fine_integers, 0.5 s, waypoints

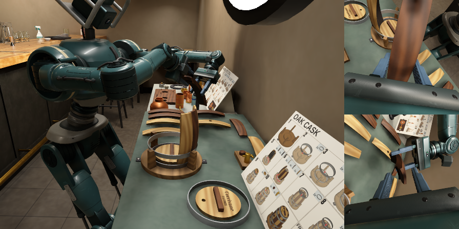R 383 182 307, 24 80 -55, 16 53 83, 46. L 406 260 231, -22 -71 -67, -95 30 0, 49. Base. Camera 705 -790 531, -35 87 -36, 92 38 4
38261,18192,30701,3954,26219,14075,4592,40595,26029,23109,14108,-19273,6348,4930,0,0,0

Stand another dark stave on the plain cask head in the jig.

38761,19855,29606,3962,26245,14029,326,40576,25988,23162,14109,-19276,6342,3956,2,-59,2
